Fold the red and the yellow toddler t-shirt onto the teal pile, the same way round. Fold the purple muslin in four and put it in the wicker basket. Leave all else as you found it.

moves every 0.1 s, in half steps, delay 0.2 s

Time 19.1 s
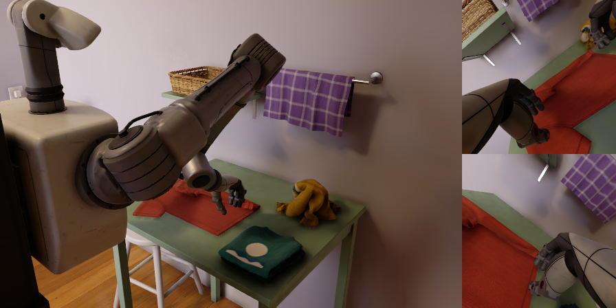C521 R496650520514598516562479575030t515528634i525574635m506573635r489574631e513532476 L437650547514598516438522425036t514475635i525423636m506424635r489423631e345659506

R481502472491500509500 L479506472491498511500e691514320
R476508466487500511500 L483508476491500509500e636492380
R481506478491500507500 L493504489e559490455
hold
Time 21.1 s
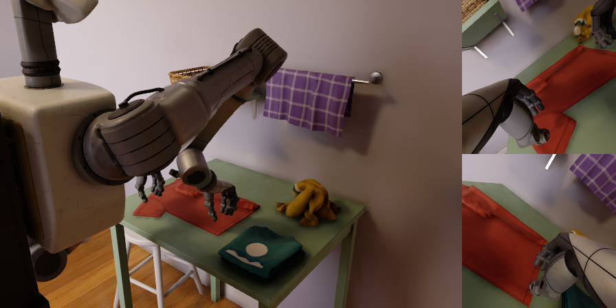C521 R489652512505600505564493577030t515528634i525574635m506573635r489574631e513530479 L432651541507599508436510424036t514475635i525423636m506424635r489423631e375653459

Re501500508 Le482456482
Re501500506 Le484456484
Re501500506 Le484456484
Re498498504 Le486456485
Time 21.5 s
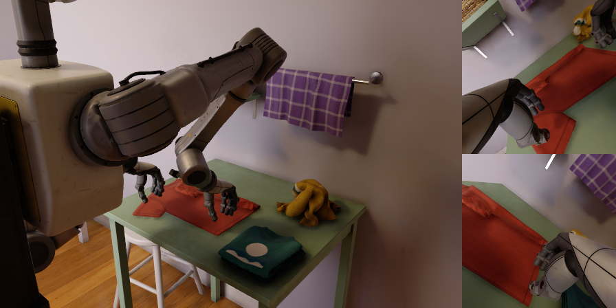C521 R490652513505600505564493577030t515528634i525574635m506573635r489574631e513530481 L432651541507599508436510424036t514475635i525423636m506424635r489423631e371643454

Re498498504 Le487456487
Re498498504 L498498498e489456489
Re498498502 Le489456491
Re498498502 Le491460493
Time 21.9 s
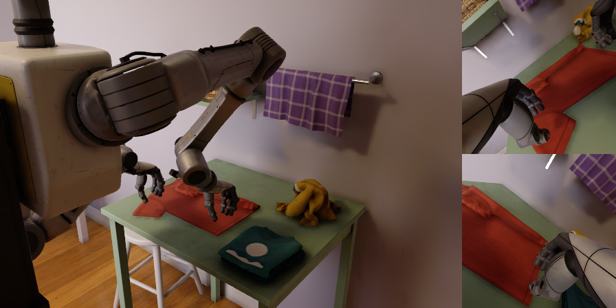C521 R490652512505600505564493577030t515528634i525574635m506573635r489574631e513529482 L432651540507599508436510424036t514475635i525423636m506424635r489423631e368634451

R498496496e498498500 L500498498e493466495
R498496498e498496500 Le498474496
Re500498500 L500496498e498480498
Le498484498
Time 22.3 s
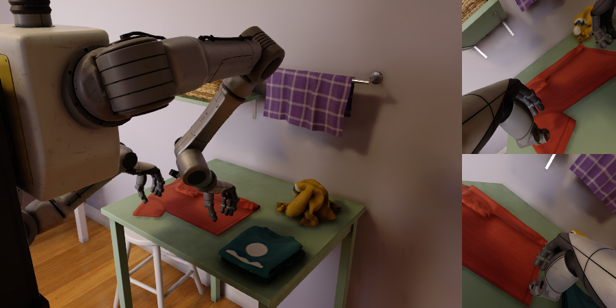C521 R489652512505600505564493577030t515528634i525574635m506573635r489574631e512529483 L432651541507599508436510424036t514475635i525423636m506424635r489423631e366625449

R500496498
hold
hold
hold
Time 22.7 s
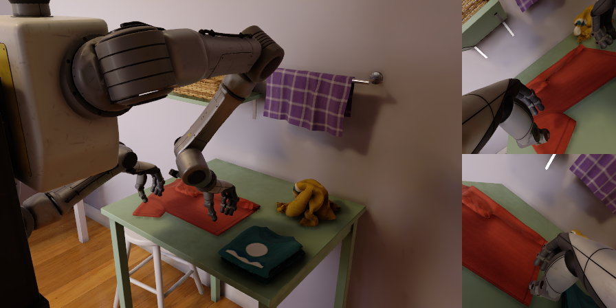C521 R489652512505600505564493577030t515528634i525574635m506573635r489574631e512529483 L432651541507599508436510424036t514475635i525423636m506424635r489423631e365622448

R497500494 L495500492500500502500e490498505
R493504491498500502500 L491506487498500502500e479498508
R489510489496500504500 L486514483494500505500e467500514
R489516487494500505500 L484518482493500507500e460502521
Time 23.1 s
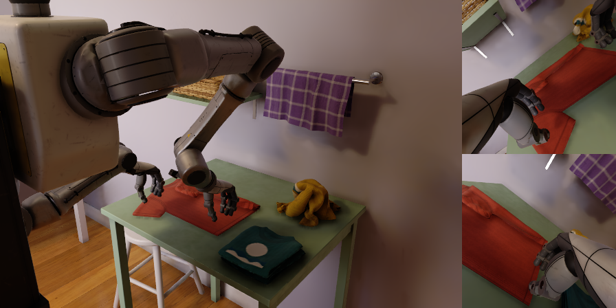C521 R489652512504600505564493577030t515528634i525574635m506573635r489574631e512529483 L432651540506600508436510423036t514475635i525423636m506424635r489423631e364622448

R491522489494500505500 L486524483493500507500e459502527
R495526492496500502500e511528489 L491528489492500505500e461504530
R497526494496500502500e520534484 L495528492494500505500e471502529
R500524496e518532484 L498524496e478502523
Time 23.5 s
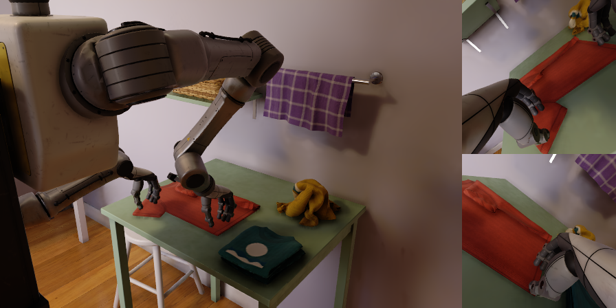C521 R487656510501600502564498577030t515528634i525574635m506573635r489574631e512531483 L429656536501600503436503423036t514475635i525423636m506424635r489423631e356621451

R500518498 L500518498e482500518
R500512498500500502500 L500512498e484500518
R500506498 Le491500513
Rm500500501 L498502498
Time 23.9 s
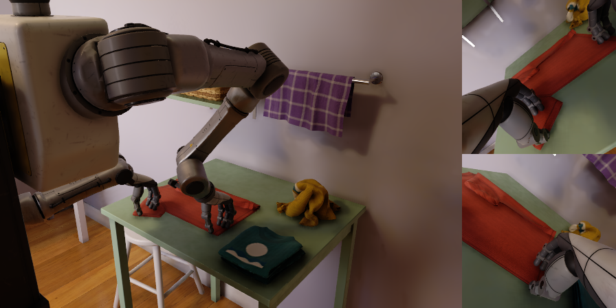C521 R487661509500600500564500577030t515528634i525574635m506573635r489574631e515538480 L428661536500600501436500423036t514475635i525423636m506424635r489423631e350622456

Ri500500501
Rm500501501
Rt500502500m500499501r500499500 Lt500497499i500503499m500501500r500502500
R500502500t501505500i500497500m500496500r500496500 L500502500t501494500i500506500m500504501r500505500e495502513
R502502502t501505500i500495500m500495500 L502502502t501495500m500504500e490502521
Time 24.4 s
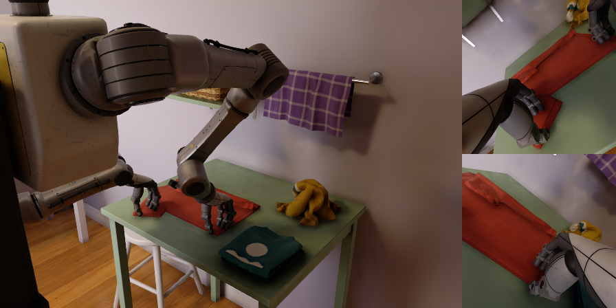C521 R487661509500600500564500577029t515528634i524574636m506573635r489574631e515538480 L428661536500600501436501423035t514475634i525423636m506424635r489423631e349622457

R502502502t501505500i500495500m500495500r500496500 L502502504t501496500i500505500m500505500r500505500e489500525
R502502502t501504500i500495500m500495500r500496500 L502502502498500500500t501495500i500506500m500505500r500505500e488500523
R502502500t501504500i500495500m500495500r500496500 L502502502i500506500m500505500r500505500e488500523
R502502500t501504500i501495500m500495500r500496500 L502502502t501496500i500506500m500505500r500505500e488500523
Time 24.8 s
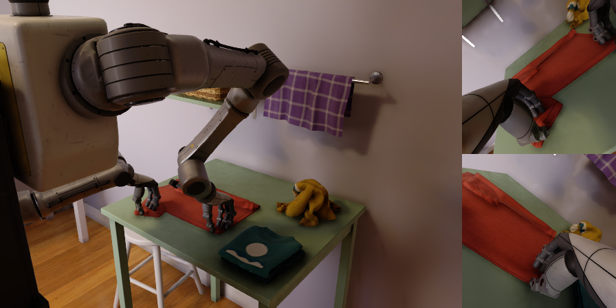C521 R487661510500600500564500577018t516534634i524569636m506567635r489569631e515538480 L429661537500600501436501423025t515470634i525429636m506429635r489429631e347622461

R502502500t501504500i500495500m500495500r500496500 L502502502t501496500i500507500m500505500r500505500e488500523
R502502500t501504500i500495500m500495500r500496500 L502502502t501495500i500507500m500505500r500505500e489500525
R502502500t501504500i500495500m500495500r500496500 L502502502t501495500i500507499m500505500r500505500e489500525
R502502500t501505500i500495500m500495500r500496500 L502502502t501495500i500507499m500505500r500505500e489498525
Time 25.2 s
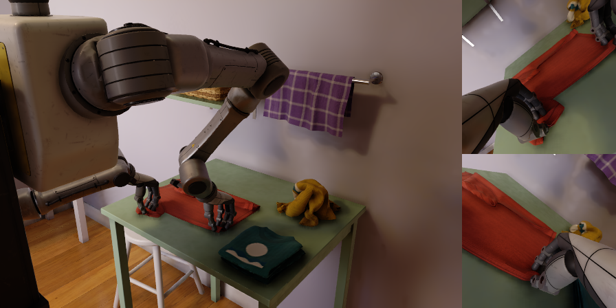C521 R488661511500600500564500577008t516538634i525562636m506561635r489564631e515538479 L430661537500600500436500423013t516465634i525436636m506435635r489435631e344622465

R502502500t501505500i500495500m500495500r500496500 L502502502t501495500i500507500m500505500r500505500e491498525
R502502500t501505500i500495500m500495500r500496500 L502502502t501495500m500505500r500505500e490498523
R500502500t501507500i500494499m500495500r500495500 Lt501495500i499506499m500505500r500505500e496500515
Rt501509498m500497499r500494500 Lt501494500m500505500r500505500
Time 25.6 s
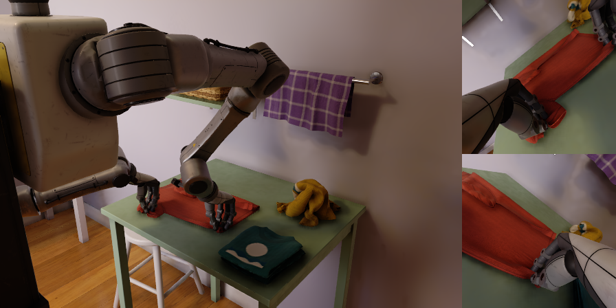C521 R489661512500600500564500577000t517541635i525557636m507556636r489559631e515538479 L430661538500600500436500423001t517460635i526444636m506442635r489442632e342621470

Rt503522492i497489496m499493497r500494500 Lt501493500m500505500r500505500
Rt504533486i495482493m499490495 Lt501494499m500502499
Rt505536483i495481491m499489494 Lt502484494i498507497m500505497
Rt505535484 Lt503473489i497512495m499509496
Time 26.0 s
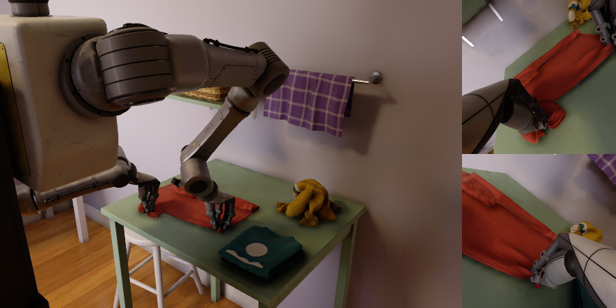C521 R488661512500600500564500577000t517542636i525555636m506554636r489552631e515537479 L430661538500600500436500423000t517458636i525448635m506445636r489448632e341621472

Rt504534484 Lt504466484i495516492m499511494
Rt504534484i494482492 Lt504466485
Rt504534484 Lt504468485i494514493
Rt504534484 Lt504469485
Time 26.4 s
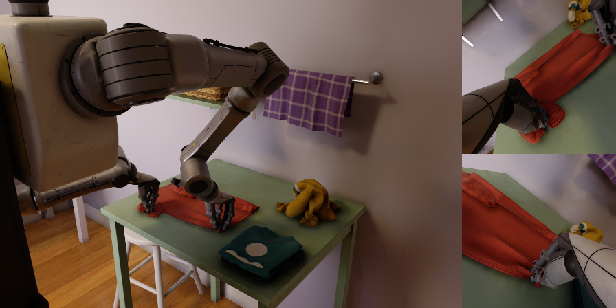C521 R488661512500600500564500577000t517543635i526554636m506553635r489551631e515538479 L430661538500600500436500423000t518454635i527449635m506446636r489449632e341621472

Rt504534484 Lt504470486i494517492
R502494498498500500500t504534484 L500494500498500502500t504470485i495519491
R502486500496500502500t504534484 L502486502496500504500t504470485
R502478502494500505500t504534484 L507474507494500505500t504470485
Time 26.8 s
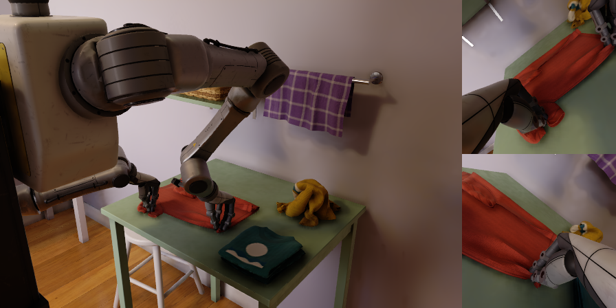C521 R488661512499600500564501577000t517543635i527553635m506553635r489551631e515538479 L430661538500600500436500423000t518453634i525446636m506446636r489449632e341621472

R502474502493500507500t504534484 L511462513492500505500t504470485
R504474502493500507500t504534484 L514456517493500507500t504470486
R506478503491500507500t504534484 L516458518493500507500t504470486
R507482505491500507500t504534484 L520460520493500507500t504470485
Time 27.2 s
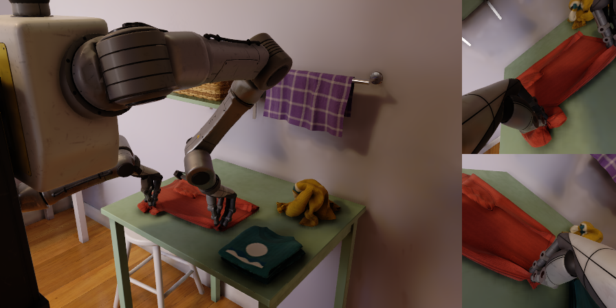C521 R489657512496600495564506577000t517543635i527553635m506553635r489551631e517532479 L432655541496600495436494423000t518453634i525446636m506446636r489449632e344622477

R507486507493500507500t504534484 L521464524491500507500t504470485
R507488507493500507500t504534484 L523466526491500507500t504470485
R509490507491500507500t504534484 L525472527493500507500t504470485
R509492507491500507500t504534484 L528480531491500509500t504470485
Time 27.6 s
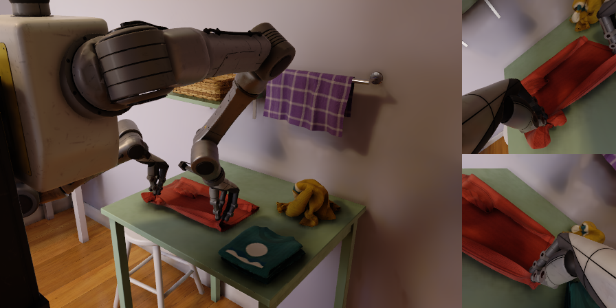C521 R490654514491599489563514576000t517543635i527553635m506553635r489551631e518527479 L436648545491599489437486424000t518453634i525446636m506446636r489449632e353623487

R509496509491500509500t504534484e511494493 L530488535489500509500t503471485
R511498511489500509500t504534484e515504488 L530494535489500509500t503471485
R511498511489500509500t504534484e519506486 L532496535491500509500t503471485
R511498511489500509500t504534484e520510484 L530496535491500509500t503472486m500504499
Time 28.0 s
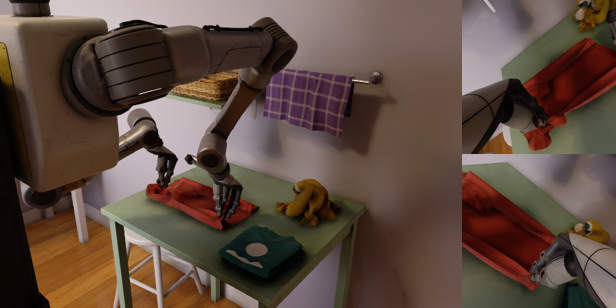C521 R492653515486598483562522575000t517543635i527553635m506553635r489551631e519524478 L441644551486597483438478425000t518453634i525446636m506447635r489449632e363622498

R511500511491500509500t504534484e517516486 L530496535491500509500t503472486m500503499
R509500511491500509500t504534484e518520484 L530498535491500507500t503472486
R511500511489500509500t504534484e522526479 L530502535491500507500t500502501i500500499m500492503r500496500
R511504513489500509500t504533484 L528508533491500509500
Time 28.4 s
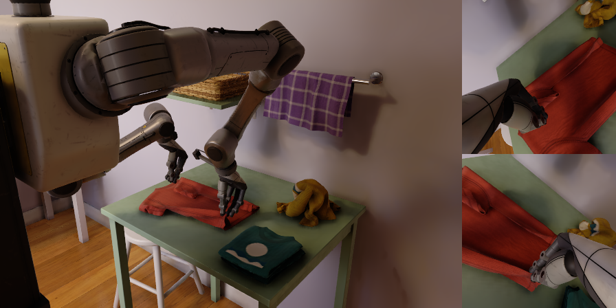C521 R494653518480595475560532573000t517544635i527553635m506553635r489551631e522525475 L447644559479595475440467427000t518451634i525445636m506453633r489449632e374618508

R511510511491500509500t504533484 L528516531491500509500
R511510511493500509500t504533484 L525522529493500507500t501497499i499504499m500496502
R511510509493500509500t504533484 L521526528492500505500t500498499
R509512507493500507500t504533485 L519526522494500505500t500501499i499503499m500496502
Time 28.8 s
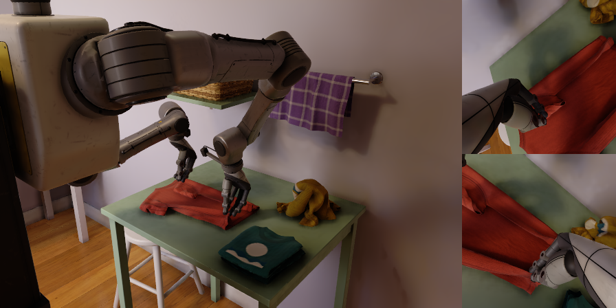C521 R496654521473590467558543570000t517544635i527554636m506553635r489551631e526531472 L454647567472590467442457431000t518452634i526442636m506449634r489445632e383613517

R505510508494500505500t504533485 L516524518496500504500t500502500m500495502
R502508504496500504500t504533485 L511518513496500502500t500501500
R502504502t504533484 L507512507t500498499i499504499m500496502
R502502500t504533484 L502506504500500500500
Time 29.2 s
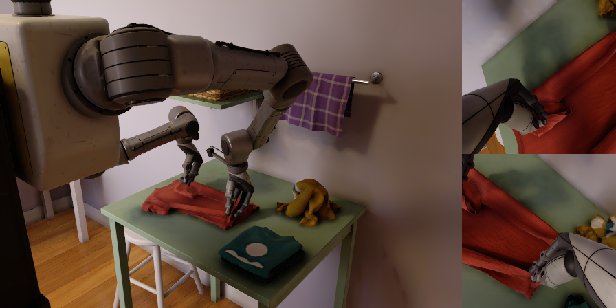C521 R498656523469587462556549567000t517544635i527554636m506553635r489551631e527537470 L458652571469587463444452433000t518453634i526443636m506450633r489445632e390609521

R500500500500502500500t504533484
Rt504533485
R500498498500500500500t504533485
Rt504533485 L500498498
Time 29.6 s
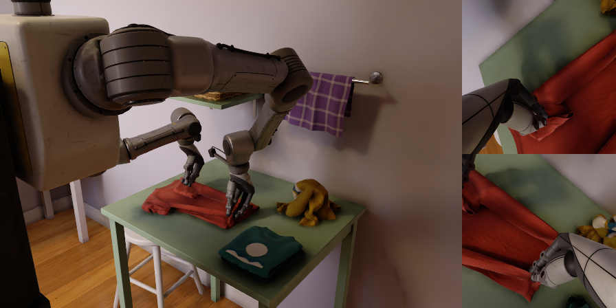C521 R498657523468587462555550567000t517544635i527554636m506553635r489551631e527539469 L459654573468587462444450433000t518454634i526444636m506446635r489445632e391608523

Rt504533484 Li499502499
R498498496t504533484 L495490492502500498500t500503499i500497500m501496500r500495500
Rt504533484 L488480485506500495500t497515501i502487501m501484501r500489500
Rt504533484 L477472472511498493500t496524501i502477501m501478502r500476501
Rt504533485 L472466463513500489500t496523500i500479500m500479500r500483500
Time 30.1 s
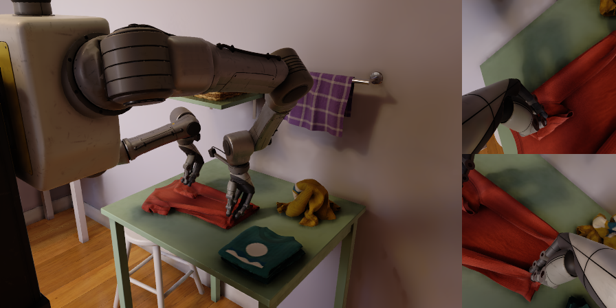C521 R498657523468587462555550567000t517544635i527554636m506553635r489551631e527539469 L458653572469588463444452433000t518455633i526442636m506444635r489442631e391609522

Rt504533485 L465468456515500488500i498486499
Rt504533484 L461476454515500488500m500494499r500493499
Rt504533484 L460486450517500486500
Rt504533484 L460494448517500486500
